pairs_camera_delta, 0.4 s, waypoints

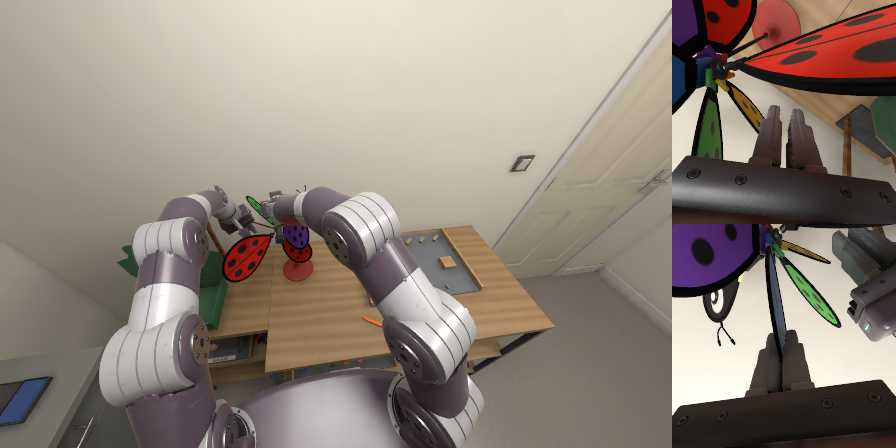R -201 -62 742, -34 -13 93, -93 22 -31, 7. L -313 25 821, 13 42 90, -85 51 -11, 12. Base. Camera 934, 0 -72 -69

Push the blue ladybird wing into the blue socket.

R: position x=+4 y=+4 z=-1 rotation rx=+0.6 ry=-0.9 rz=+1.0 grip=+29 | L: position x=+0 y=+0 z=+0 rotation rx=+0.0 ry=-0.1 rz=+0.0 | base forward=+0 left=+0 turn_left=-0.1
